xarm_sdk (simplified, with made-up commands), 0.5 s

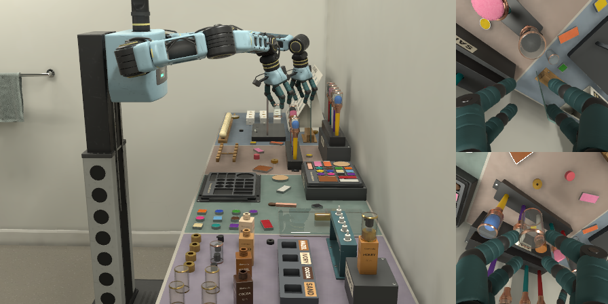R 544 78 1056, 26 19 -95, -59 81 0, 29, tips 19 -22 131, 19 23 132, -19 20 131, -19 -20 131. L 639 292 1036, 11 19 -98, -64 76 7, 37, tips 18 27 131, 19 -27 131, -19 -27 131, -19 27 131. Base. Camera 487 -1909 1424, -7 96 -27, 100 7 -2
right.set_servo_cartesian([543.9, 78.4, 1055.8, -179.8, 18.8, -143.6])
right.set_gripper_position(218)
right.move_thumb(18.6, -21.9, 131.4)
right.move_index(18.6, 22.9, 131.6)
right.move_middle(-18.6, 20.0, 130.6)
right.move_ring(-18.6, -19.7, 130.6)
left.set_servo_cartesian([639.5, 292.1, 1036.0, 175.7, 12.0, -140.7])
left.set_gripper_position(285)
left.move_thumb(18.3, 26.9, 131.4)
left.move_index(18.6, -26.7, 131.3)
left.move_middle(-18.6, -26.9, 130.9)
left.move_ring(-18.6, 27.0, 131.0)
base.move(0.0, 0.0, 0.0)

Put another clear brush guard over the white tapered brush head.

right.set_servo_cartesian([563.6, 85.6, 1073.0, -180.0, 19.3, -142.7])
right.set_gripper_position(103)
right.move_thumb(18.6, -20.3, 131.1)
right.move_index(18.6, 20.1, 131.1)
right.move_middle(-18.6, 19.7, 130.7)
right.move_ring(-18.6, -19.4, 130.7)
left.set_servo_cartesian([625.2, 358.8, 942.8, 179.7, 19.7, -157.5])
left.set_gripper_position(283)
left.move_index(18.6, -26.8, 131.2)
left.move_middle(-18.6, -27.0, 130.9)
left.move_ring(-18.6, 27.1, 130.9)
base.move(0.0, 0.1, 0.0)
